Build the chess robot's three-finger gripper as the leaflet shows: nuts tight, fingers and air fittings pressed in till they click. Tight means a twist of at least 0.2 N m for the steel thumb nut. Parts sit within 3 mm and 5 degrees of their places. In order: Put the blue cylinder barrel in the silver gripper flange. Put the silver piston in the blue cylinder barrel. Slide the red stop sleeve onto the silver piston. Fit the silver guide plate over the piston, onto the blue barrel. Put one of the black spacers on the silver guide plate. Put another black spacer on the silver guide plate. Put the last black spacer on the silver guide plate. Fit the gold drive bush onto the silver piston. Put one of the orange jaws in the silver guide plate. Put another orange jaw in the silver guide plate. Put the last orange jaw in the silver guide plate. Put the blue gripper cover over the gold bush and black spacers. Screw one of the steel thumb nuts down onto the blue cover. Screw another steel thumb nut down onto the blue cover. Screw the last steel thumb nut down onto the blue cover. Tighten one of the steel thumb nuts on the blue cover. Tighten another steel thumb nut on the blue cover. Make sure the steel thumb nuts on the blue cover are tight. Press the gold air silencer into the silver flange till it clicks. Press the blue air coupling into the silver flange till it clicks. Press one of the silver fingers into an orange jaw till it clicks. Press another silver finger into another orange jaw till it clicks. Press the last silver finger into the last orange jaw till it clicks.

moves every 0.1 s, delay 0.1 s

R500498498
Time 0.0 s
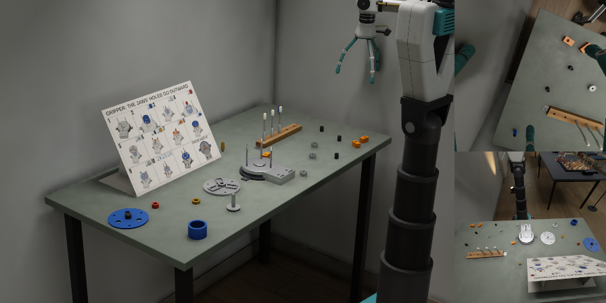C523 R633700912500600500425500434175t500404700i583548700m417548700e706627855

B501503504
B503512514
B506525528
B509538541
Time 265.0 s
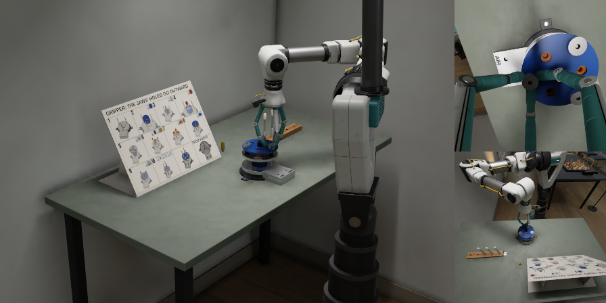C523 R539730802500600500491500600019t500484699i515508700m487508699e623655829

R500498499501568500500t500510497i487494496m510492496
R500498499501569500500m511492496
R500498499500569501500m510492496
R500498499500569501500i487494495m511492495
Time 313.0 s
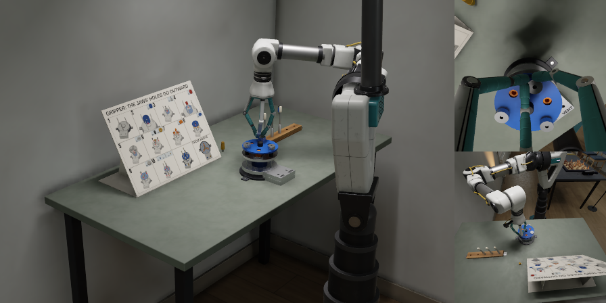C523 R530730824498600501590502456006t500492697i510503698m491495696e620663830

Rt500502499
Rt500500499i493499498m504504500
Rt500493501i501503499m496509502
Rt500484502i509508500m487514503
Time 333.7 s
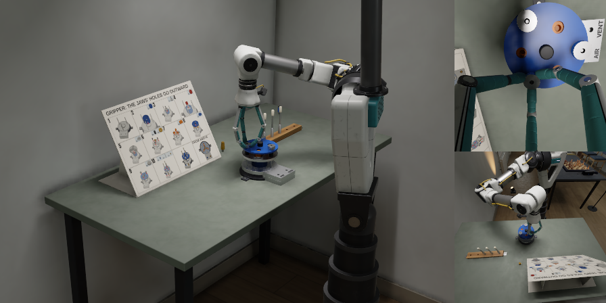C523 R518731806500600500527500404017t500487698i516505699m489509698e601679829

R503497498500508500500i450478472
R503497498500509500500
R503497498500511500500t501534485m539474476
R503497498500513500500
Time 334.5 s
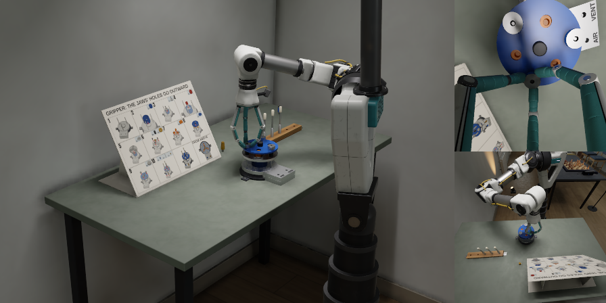C523 R518731806500600500504500400017t500487698i517503699m492511698e601679829

R500497497500507500500t501533485i449486472m538466474
R500497497500506500500t501533485m539465473
R500497497500506500500t502533485i449488472m538464473
R500497497500509500500t502533485m537463473
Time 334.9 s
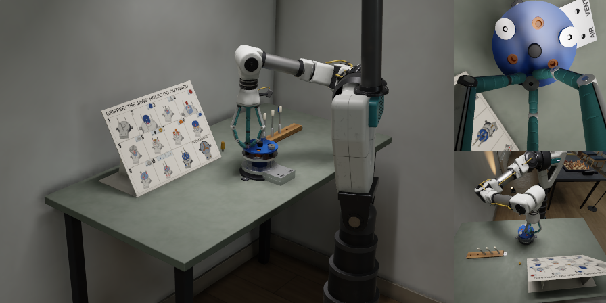C523 R519731806500600500494500400016t500487697i514502698m489512698e601679829

R500497497500512500500t502533485i448489472m537462473
R499497497500516500500t502533485i448490473
R499497497500517500500t502533485i448492473m536460473
R499497498500515500500t502533485i447493472m535459472
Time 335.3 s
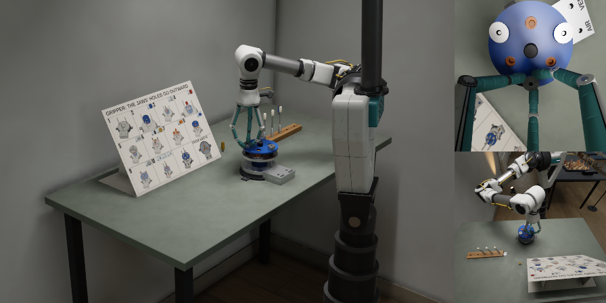C523 R519731806500600500482500402016t500487697i514501698m490513698e601680829

R499497497500512500500t502533485i447495472m534457472
R499497497501509501500t502533485i446496472m533456472
R499497497501507501500t502533485i446497472m533455472
R499497498500507501500t502533485m533455472
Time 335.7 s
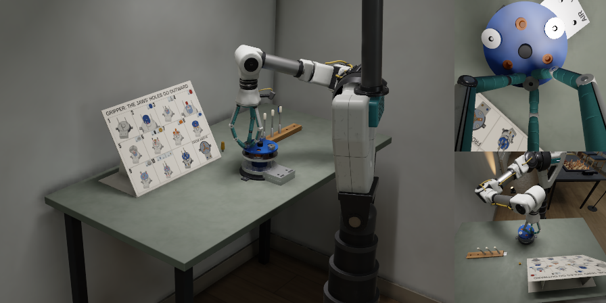C523 R519731806500600500468500405016t500487697i513500698m490513698e601680829

R499497498500507500500t502533485i445498472m532454471e502495501
R499497498500507500500t502533485i445499472m532453471
R499497498500506500500t502533485i444500472m531452471
R499497498500506500500t502533485m531451471e503494502
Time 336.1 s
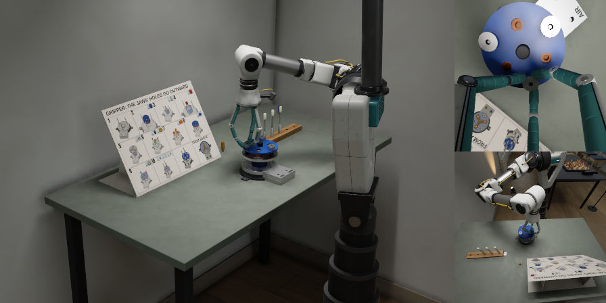C523 R519731806500600500461500408015t500487697i513500698m490513698e601679829

R500498499500500500500t502533486e505498501
Rt502533485
Rt502533485
R500498498t502533485
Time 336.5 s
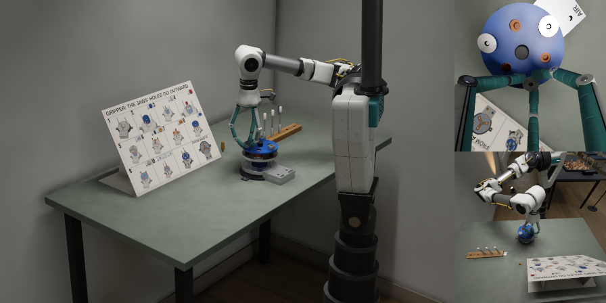C523 R519731806500600500460500408015t500487697i513500698m490513698e601679829

Rt502533486
Rt502533486
R500498498500503500500t502533485i445500472
R500498498500506500500t503533485
R500498498500507500500t503533485
R499498498500508500500t503533485
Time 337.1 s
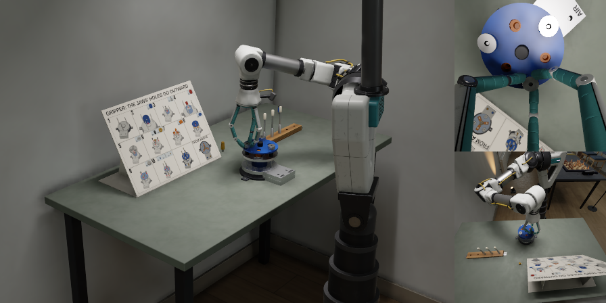C523 R519731806500600500458500409015t500487697i513500698m490513698e602679829

R499498498500507500500t503532486
R499497498500507500500t503532486
Rt503532486
R500499499500499500500t503533485
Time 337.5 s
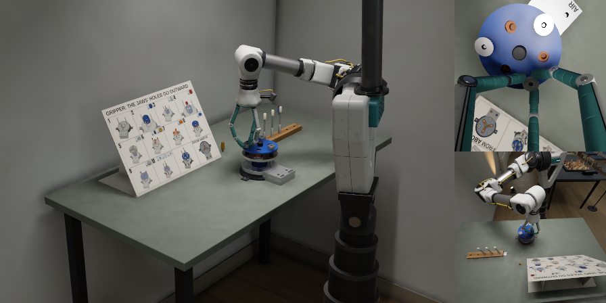C523 R519731806500600500452500412015t500487698i513500698m490513698e601679829

Rt503533485
Rt503533485
Rt503532486
Rt503532486
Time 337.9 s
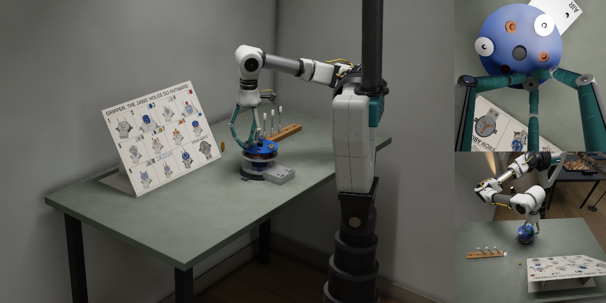C523 R519731806500600500453500412015t500487697i513500698m490513698e601679829

R500498498500499500500t502525490i456496480m529462479
R500498498500490500500t501509497i486498495m510488495
R500498498500478500500t500499500i501500500m500501500
R500498498500463500500t500499500i501501500m499501500
R500498498500452500500t500499500i501501500m499501500
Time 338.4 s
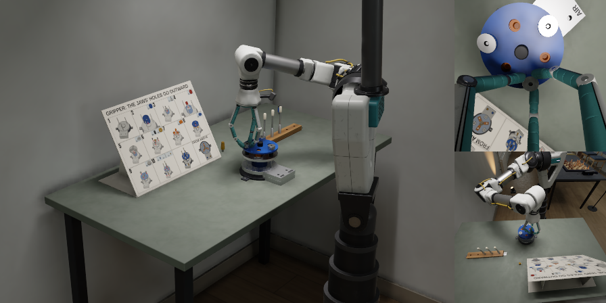C523 R519731806500600500463500407018t500486698i514501698m489514698e601679829

R500499499500445500500t500499500i501501500m499501500
R500499499500443500500t500496500i505504500m496501500
R500498499500442500500t500494500i506508500m494499500
R501498498500442500500t500493501i504508501m494498501
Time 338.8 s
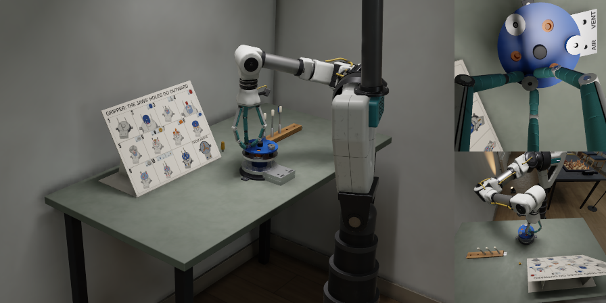C523 R519731806500600500522500402025t500482698i518503699m486515698e601678830

R501498499500442500500t500497501i501505501m496498501
R501498499500441501500
R500498499500441501500i499501500m499499500
R500499498500445500500
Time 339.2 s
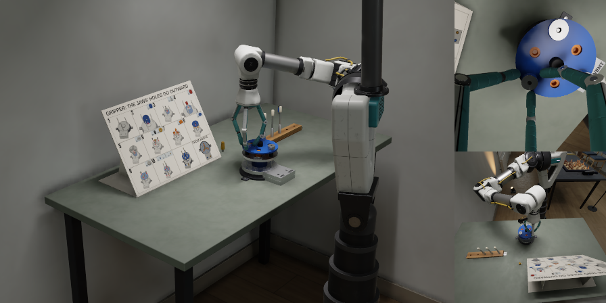C523 R519730806500600500579500439035t500476699i521511699m480513699e602677830

R500499498501461500500
hold
R501498499500493500500
R501498499
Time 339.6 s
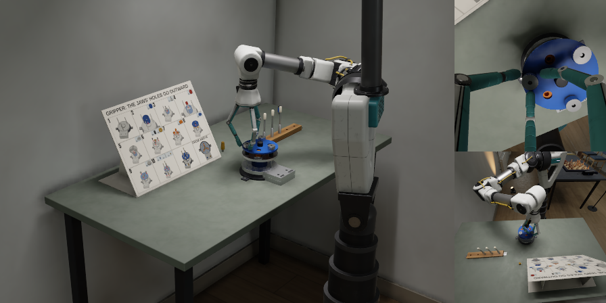C523 R519730806500600500599500485035t500476699i521512699m480512699e602676830

hold
hold
Rt500505500i495497500m504497500
Rt500510500i491495500m509494500
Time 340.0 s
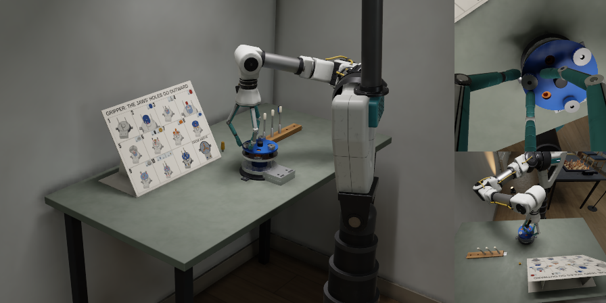C523 R519730806500600500599500487034t500477699i521512699m480512699e602676830

Rt500504499i494497498m506496498
Rt500515495i480488492m520488492
Rt500527489i467481483m533481483
Rt500532486i461478479m539478479
Ri461479479m539477478
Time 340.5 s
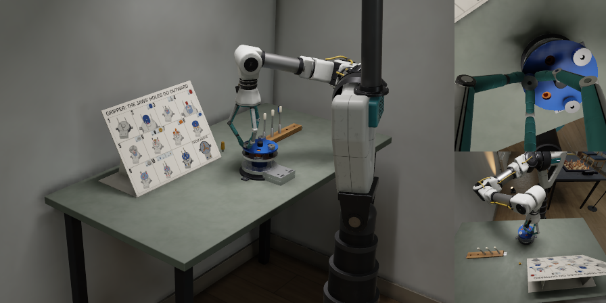C523 R519730806500600500599500486017t500485698i513506698m487508698e602676830

Rt500533485i459478477m542476476
Rt500534485i457477475m544474474
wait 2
R501498498500503501500
R501498498500506501500
R501498498500508500500
